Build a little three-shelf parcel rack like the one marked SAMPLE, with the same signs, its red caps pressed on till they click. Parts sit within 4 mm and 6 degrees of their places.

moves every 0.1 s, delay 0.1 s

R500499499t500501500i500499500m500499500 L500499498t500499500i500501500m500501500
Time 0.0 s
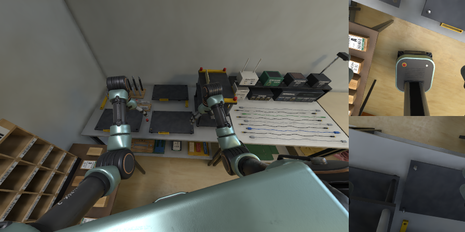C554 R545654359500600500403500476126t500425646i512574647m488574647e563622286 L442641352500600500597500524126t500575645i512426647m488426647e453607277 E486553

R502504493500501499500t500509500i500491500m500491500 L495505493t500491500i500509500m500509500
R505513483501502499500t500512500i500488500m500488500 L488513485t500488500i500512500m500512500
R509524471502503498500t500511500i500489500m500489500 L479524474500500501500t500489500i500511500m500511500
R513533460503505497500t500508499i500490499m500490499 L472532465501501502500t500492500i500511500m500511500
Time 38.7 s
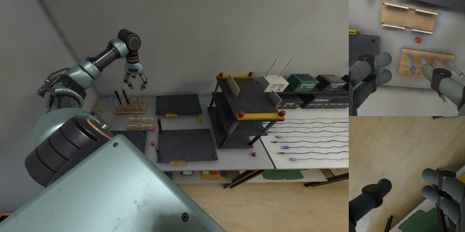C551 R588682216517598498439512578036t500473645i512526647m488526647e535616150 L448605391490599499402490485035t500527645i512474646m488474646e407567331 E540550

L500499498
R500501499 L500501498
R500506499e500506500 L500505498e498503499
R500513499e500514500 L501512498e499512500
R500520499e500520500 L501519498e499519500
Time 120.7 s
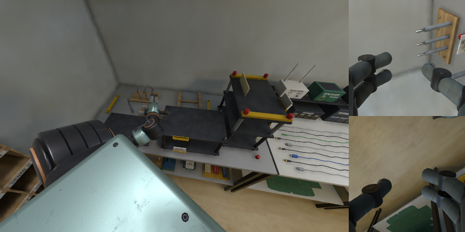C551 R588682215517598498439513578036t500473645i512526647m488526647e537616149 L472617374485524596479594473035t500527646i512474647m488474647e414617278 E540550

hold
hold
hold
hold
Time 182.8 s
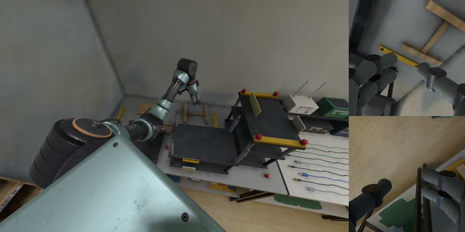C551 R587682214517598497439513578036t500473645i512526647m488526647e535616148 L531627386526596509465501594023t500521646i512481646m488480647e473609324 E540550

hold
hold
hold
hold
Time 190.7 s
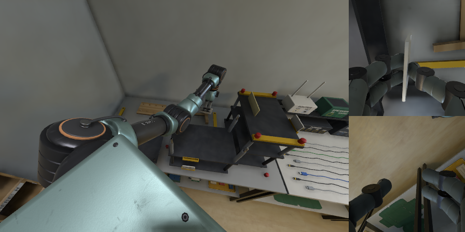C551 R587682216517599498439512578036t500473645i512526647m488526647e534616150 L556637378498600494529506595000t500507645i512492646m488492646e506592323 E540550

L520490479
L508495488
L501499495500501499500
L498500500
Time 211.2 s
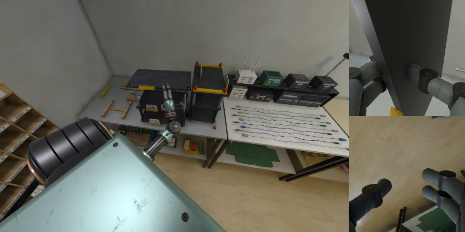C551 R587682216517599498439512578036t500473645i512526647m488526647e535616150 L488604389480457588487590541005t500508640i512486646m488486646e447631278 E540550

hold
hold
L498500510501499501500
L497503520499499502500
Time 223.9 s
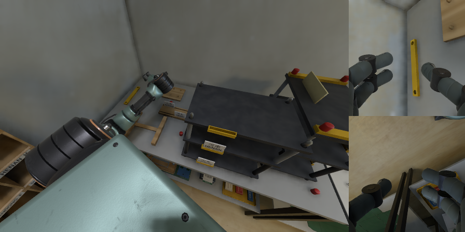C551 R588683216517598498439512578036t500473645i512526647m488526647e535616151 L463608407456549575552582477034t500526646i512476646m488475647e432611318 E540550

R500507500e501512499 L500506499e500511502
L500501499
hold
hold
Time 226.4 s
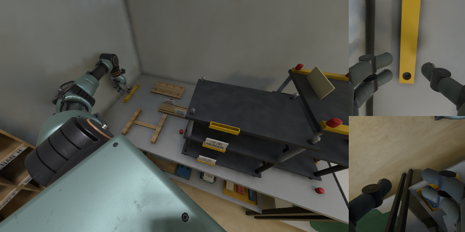C551 R588682216517598498439512578036t500473645i512526647m488526647e535616150 L415635418501599512596502472034t500526646i512475646m488475647e411577331 E540550

L501519498
L501522499
L501519499
L500514499
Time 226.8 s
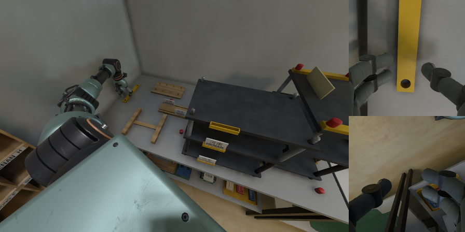C551 R588682216517598498439512578036t500473645i512526647m488526647e535616150 L415644418501599512596503472034t500526646i512475646m488475647e414581331 E540550

L499507499
L500502499
hold
Lt500496500i500503500m500504500
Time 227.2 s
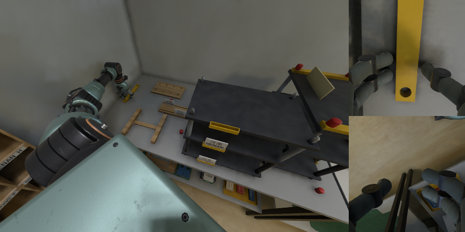C551 R588682216517598498439512578036t500473645i512526647m488526647e535616151 L415647418501599512596503472034t500526646i512475646m488475647e414582331 E540550

Lt500495500i500504500m500505500
Li500504500
Lt500495500i500504500m500505500
Lt500495500i500504500m500505500
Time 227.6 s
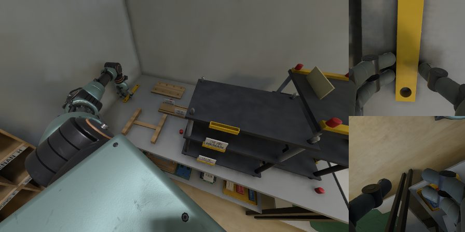C551 R588682216517598498439512578036t500473645i512526647m488526647e535616151 L415647418500599512596503472025t500522646i512479646m488479647e414582331 E540550

Lt500495500i500504500m500505500
Lt500499500i500500501m500501500
Lt500496498i500502499m500503499
Lt500492497i500505498m500506498
Lt500490496i500507497m500507497
Lt500491497m500507498
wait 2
L501490499
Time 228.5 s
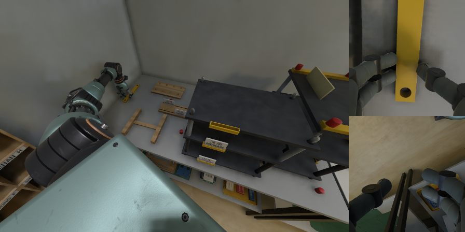C551 R588682216517598498439512578036t500473645i512526647m488526647e535616151 L415647418500599512596503472022t500520645i512481646m488481646e414582331 E540550

L503480498
L510471497
L520469495
L534472493
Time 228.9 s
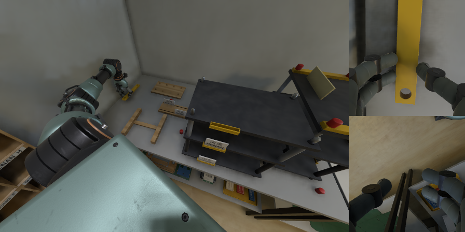C551 R588682216517598498439512578036t500473645i512526647m488526647e536616150 L418639417500599512596503472020t500519645i512482645m488481647e411578330 E540550

L546478491499500500500i500503500m500509497
L549482492
L545484493
L534488494
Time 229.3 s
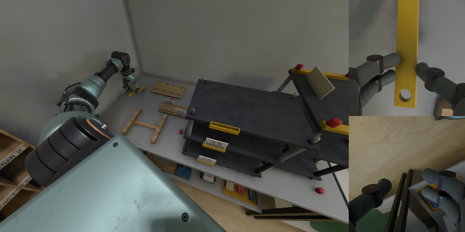C551 R588682216517598498439512578036t500473645i512526647m488526647e535616150 L436630414500599512596503472019t500519645i512484646m488481647e415581332 E540550

L522491495
L511495497
Li500503499
hold
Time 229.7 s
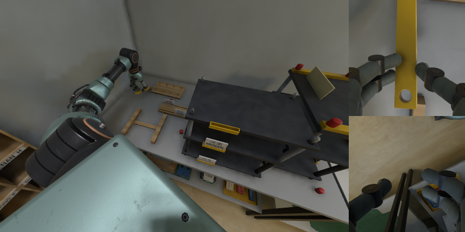C551 R588682216517598498439512578036t500473645i512526647m488526647e535616150 L444628413500599511596503472018t500518645i512486645m488481647e417583333 E540550

hold
hold
R500497499 L500496498
R500493499e500494500 L500492498e501494500
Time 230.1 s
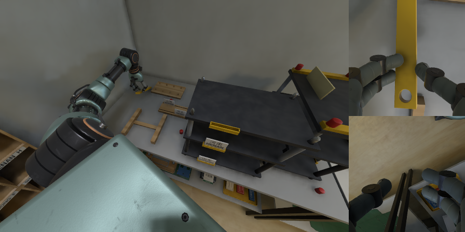C551 R588682216517598498439512578036t500473645i512526647m488526647e535616150 L444628413500599511596503472017t500518645i512488645m488481647e417583333 E540550

R500489499e500488500 L500487498e501489500
R500485499e500483501 L500483499e501484500
R500481499e500481500 L500479498500500500500e501481500
R500477499e501479499 L500475498e501479501
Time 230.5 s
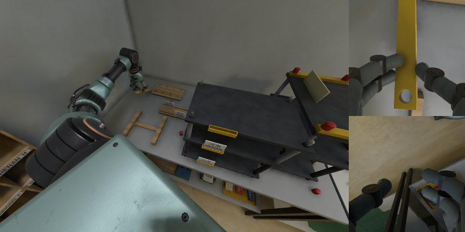C551 R588682216517599498439512578036t500473645i512526647m488526647e535616150 L444627413500599511596503472017t500518645i512488645m488481647e417583333 E540550

R500474498e502478498 L500472499e500477501
R500474498e502478499 L500473499e500477501
R500477499e501479500 L500476498e500478500
R501479499e500479500 L501478498e500479500
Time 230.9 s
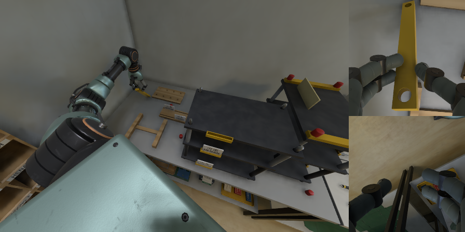C551 R588680216517599498439512578036t500473645i512526647m488526647e536616150 L444626413500599511596503472016t500518645i512488645m488481647e417582333 E540550

R501479499e500478501 L500477499e500478500
R500478499e500478500 L500477499e500478500
R500479499e499479501 L500478498e500479500
R500478499e500478500 L500477498e500478500
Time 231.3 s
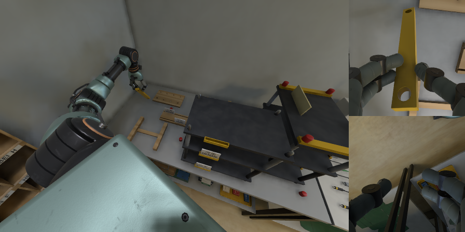C551 R588680216517598498439512578036t500473645i512526647m488526647e536616150 L444626413500599511596503472016t500518645i512488645m488481647e417582333 E540550

R500478499e500478500 L500475498e500478500
R500479499e500479500 L500477498e500479500
R500479499e500479500 L501478499e500479500
R500479498e500479500 L501478498e501479500
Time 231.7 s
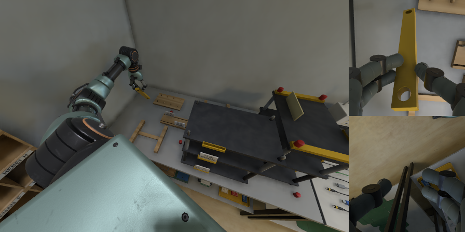C551 R588680216517599498439512578036t500473645i512526647m488526647e536616150 L444626413500599511596503472016t500518645i512488645m488481647e417582333 E540550

R500478499e500478500 L500477498e500479500
R500478499e500478500 L500475498e500478500
R500479499e500479500 L500477499e500479500
R501480498e500479500 L500479499e500480500
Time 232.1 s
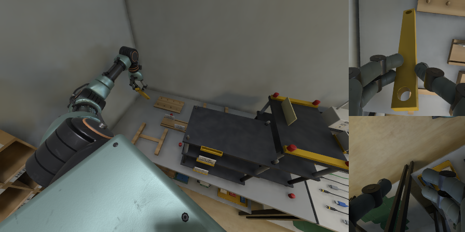C551 R588680216517599498439512578036t500473645i512526647m488526647e536616150 L444626413500599511596503472016t500518645i512488645m488481647e417582333 E540550

R501478498e501478500 L500477498e500478500
R500478499e500478500 L500476498e500478500
R500478499e499478501 L500476498e500478500
R500478499e499478500 L500477498e500479500
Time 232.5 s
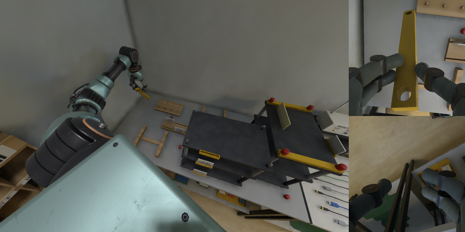C551 R588680216517598498439512578036t500473645i512526647m488526647e536616150 L444626413500599511596503472016t500518645i512488645m488481647e417582333 E540550

R500479498e500479500 L500478498e500479500
R500478498e500479500 L501477498e500479500
R500479498e500479500 L501477498t500493498m500510497e500479500
R500479499e500479500 L500477498e501479500
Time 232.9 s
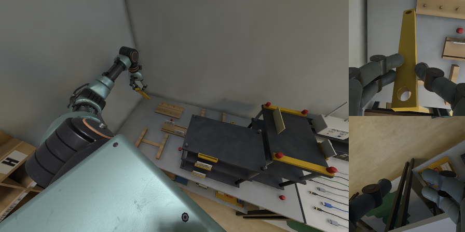C551 R588680216517598498439512578036t500473645i512526647m488526647e536616150 L444626413500599511596503472016t500518645i512488645m488481647e417582333 E540550

R500482499e499480501 L500480499e501480500
R500484499e498479502 L500483499e501481499
R500489498e499485502 L500488498e500486499
R500494498e500492500 L500492498e500492500
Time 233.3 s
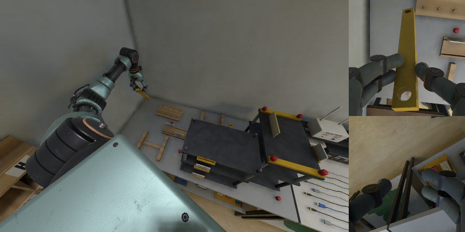C551 R588682216517599498439512578036t500473645i512526647m488526647e535616150 L444628413500599511596503472016t500518645i512488645m488481647e418583333 E540550

hold
hold
hold
hold
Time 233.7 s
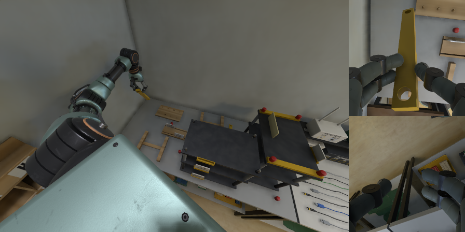C551 R588682216517599498439512578036t500473645i512526647m488526647e535616150 L444628413500599511596503472016t500518645i512488645m488481647e418583333 E540550

B499498500
B497492500
B494483500
B491472500
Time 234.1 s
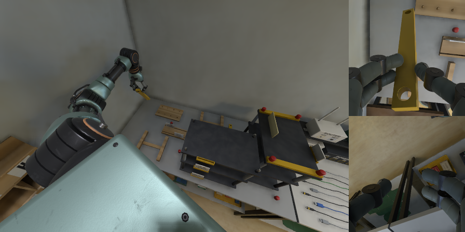C551 R588682215517598497439513578036t500473645i512526647m488526647e537616148 L444628412500599511596503472016t500518645i512488645m488481647e419583331 E540550

B488462499
R503500495 B486454499
B483446499
B481442500
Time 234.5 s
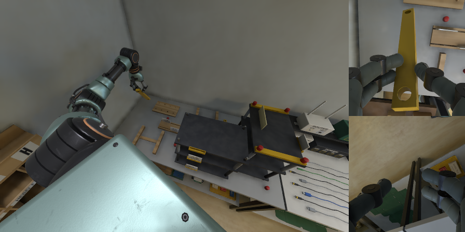C551 R588682215517598498439512578036t500473645i512526647m488526647e536616149 L444628412500599511596503472016t500518645i512488645m488481647e417583332 E540550

B480438500
B479435499
B478432499
B479434499
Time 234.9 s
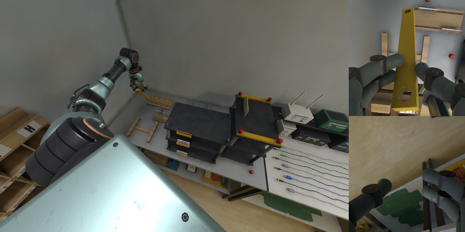C551 R588682215517598498439513578036t500473645i512526647m488526647e536616149 L444628413500599511596503472016t500518645i512488645m488481647e418583332 E540550

B480436499
B480439499
B482444499
B483448500
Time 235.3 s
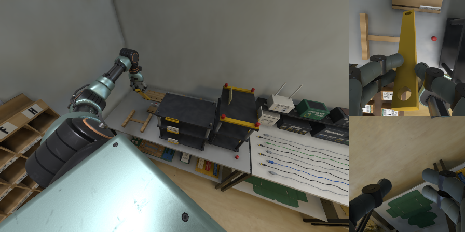C550 R587682216517599498439512578036t500473645i512526647m488526647e535616151 L444627413500599511596503472016t500518645i512488645m488481647e417583333 E540550

B486457500
B488465500
B492475499
B495484499
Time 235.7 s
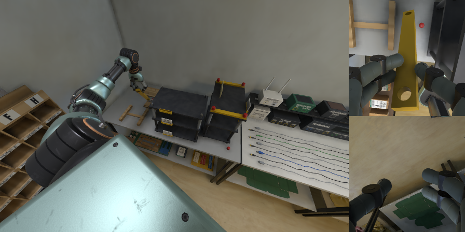C550 R587682217517599498439512578036t500473645i512526647m488526647e534616152 L444627414500599512596503472016t500518645i512488645m488481647e417583334 E540550

hold
hold
hold
hold
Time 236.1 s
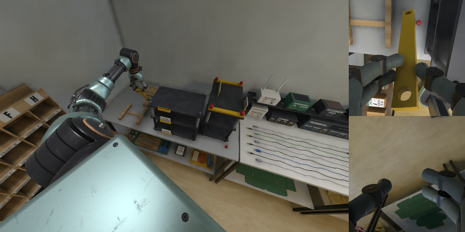C551 R588682216517598498439512578036t500473645i512526647m488526647e535616150 L444628413500599511596503472016t500518645i512488645m488481647e418583332 E540550

hold
hold
hold
hold
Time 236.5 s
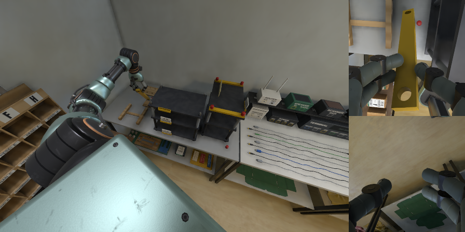C551 R588682216517599498439512578036t500473645i512526647m488526647e535616150 L444627413500599511596503472016t500518645i512488645m488481647e417583333 E540550

hold
hold
L502499498
L512498492
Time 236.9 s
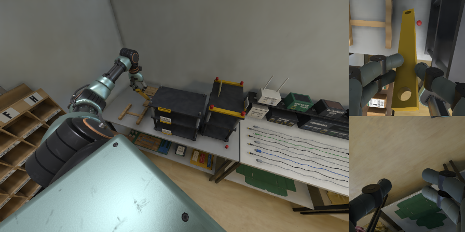C551 R588682216517598498439513578036t500473645i512526647m488526647e535616150 L444628413500599511596503472016t500518645i512488645m488481647e418583332 E540550

L524498485501501500500
L537499479
L544500476501501499500
L539499479
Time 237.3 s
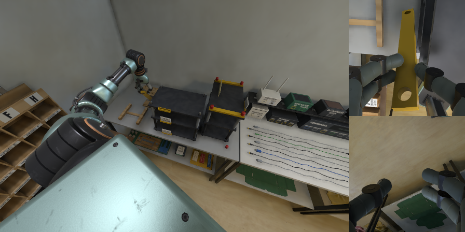C551 R588682216517598498439512578036t500473645i512526647m488526647e535616150 L458628406501599512596503471016t500518645i512488645m488481647e419588331 E540550

L527499485500501499500
L514499492
hold
hold
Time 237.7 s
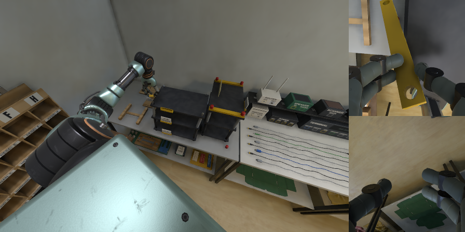C551 R588682216517598498439512578036t500473645i512526647m488526647e535616150 L465628402501599512596503471016t500518645i512488645m488481647e422591331 E540550

hold
L497498500
L492498502
L489499502
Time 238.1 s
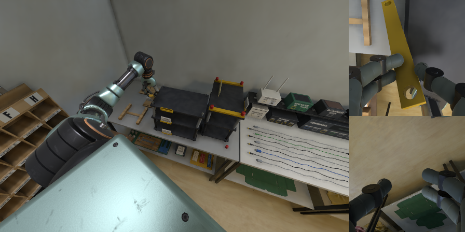C551 R588682216517598498439512578036t500473645i512526647m488526647e535616150 L463628403501599512595502470016t500518645i512488645m488481647e421590331 E540550

L489499502
L488498503
L487498503t500496499i500498501m500509497
L485498503t500497499i500497501m500508498
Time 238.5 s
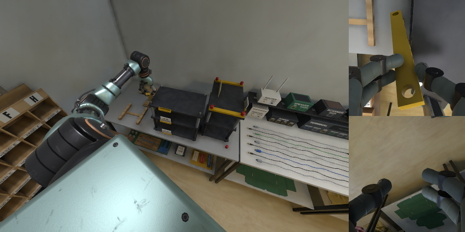C551 R588682216517598498439512578036t500473645i512526647m488526647e535616150 L458628405502599512595502470016t500518645i512488645m488481647e418587331 E540550

L484498504
L483498505m500507498
L485499504
hold
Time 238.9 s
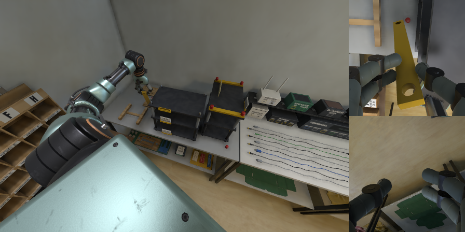C551 R588682216517598498439512578036t500473645i512526647m488526647e535616150 L452628407502599512595502470018t500519646i512485645m488481647e415583330 E540550

L497498499
hold
hold
hold
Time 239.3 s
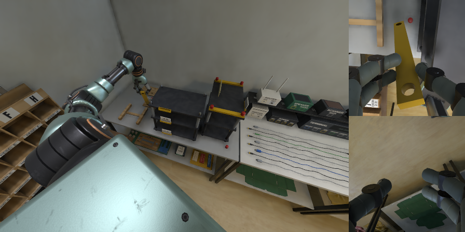C551 R588682216517598498439512578036t500473645i512526647m488526647e535616150 L451628408502599512595502470018t500519646i512485645m488481647e414583330 E540550

hold
L501489503504502500500
L501478508507505500500
L500471511509506500500
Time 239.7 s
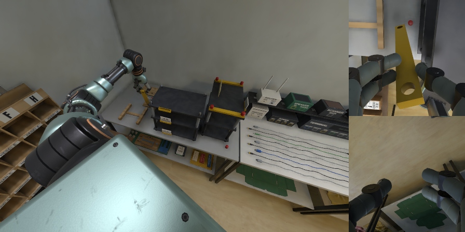C551 R588682216517598498439512578036t500473645i512526647m488526647e535616150 L451624409502599517594504467018t500519646i512485645m488481647e413581330 E540550

L501468512510506500500
L501468512510507499500
L502468512509508499500t500495499i500501500m500508498
L502468511508508499500t500494498m500509497
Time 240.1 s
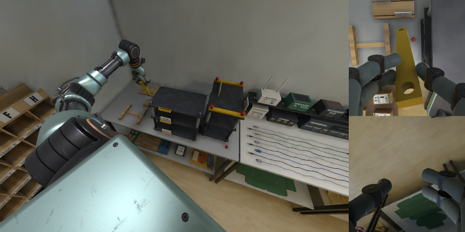C551 R588682216517598498439512578036t500473645i512526647m488526647e535616150 L451612416505595530591508459018t500519646i512485645m488481647e410574331 E540550

L504467510507508499500t500493498i500502499
L504467510506509499500t500492497i500503499m500510497
L505468509506509499500i500502499
L508468507506510498500i500502500
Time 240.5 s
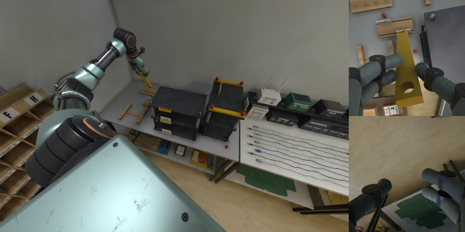C551 R588682216517598498439512578036t500473645i512526647m488526647e535616150 L453599421511592537585511449016t500518645i512488645m488481647e411571333 E540550

L513470505505511498500
L520477500504512499500
L528485495504512499500
L532493491503512499500
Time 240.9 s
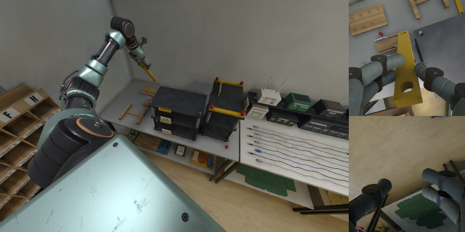C551 R588682216517598498439512578036t500473645i512526647m488526647e535616150 L461589422519589540576513436016t500518645i512489645m488481647e416573336 E540550

L533496489502512499500
L533497488502511499500
L532498488502511499500
L532499489501512499500
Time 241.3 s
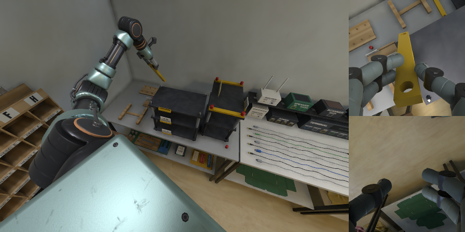C551 R588682216517598498439512578036t500473645i512526647m488526647e535616150 L475589418527588539564514425016t500518645i512489645m488481647e422578338 E540550

L532500491501512499500
L530500493501511500500
L528501495501510500500
L527502497500510500500
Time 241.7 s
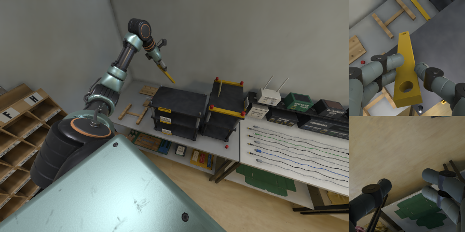C551 R588682216517598498439512578036t500473645i512526647m488526647e535616150 L488589416533588535551514415016t500518645i512489645m488481647e433584340 E540550

L526503498500510500500
L526503499500510500500
L526503499500510500500
L523503499501509500500
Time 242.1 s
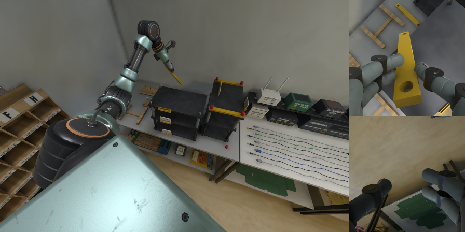C551 R588682216517598498439512578036t500473645i512526647m488526647e535616150 L499591416538588529538514408016t500518645i512489645m488481647e445586343 E540550

L519502499501507500500
L512501498500504499500t500493498m500511496
L504499498
hold
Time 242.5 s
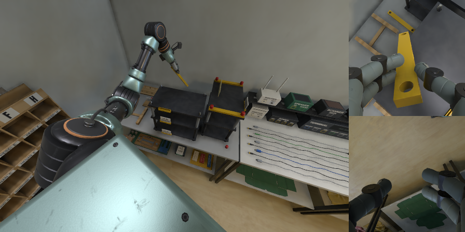C551 R587682216517599498439512578036t500473645i512526647m488526647e535616150 L504592416540588526532514406016t500518645i512489645m488481647e450587343 E540550

hold
hold
L499505493
L498511487
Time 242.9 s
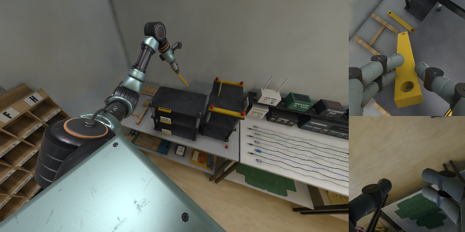C551 R587682216517598498439512578036t500473645i512526647m488526647e535616150 L504593415540587527532514406016t500518646i512489645m488481647e449588342 E540550

L497514483
L497515483
L498515488
L498513493
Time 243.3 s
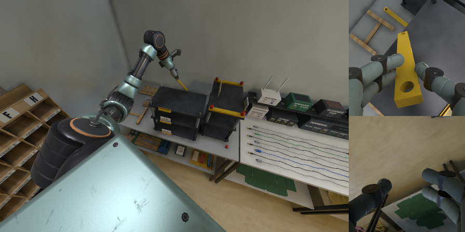C551 R588682216517598498439512578036t500473645i512526647m488526647e535616150 L503600409540587527532514406016t500518646i512489645m488481647e442592339 E540550

L494513493
L488514490
L484514488
L482515487
